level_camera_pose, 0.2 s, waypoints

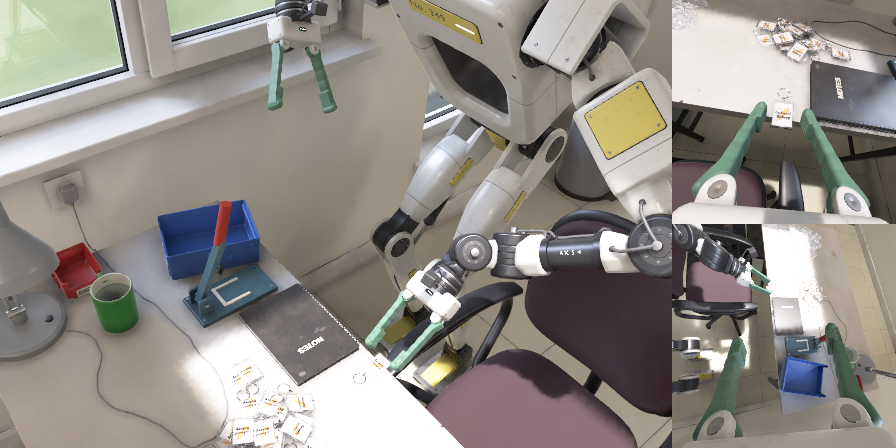R -42 670 1110, 14 73 -67, -73 -38 -57, 124. L 126 1017 796, -63 57 -52, -63 0 78, 54. Camera 1044, 2 66 75, 100 -3 0
R489668527514573433427462443124 L532754449437557448437500578054

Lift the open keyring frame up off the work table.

L532756449437557448437500577051
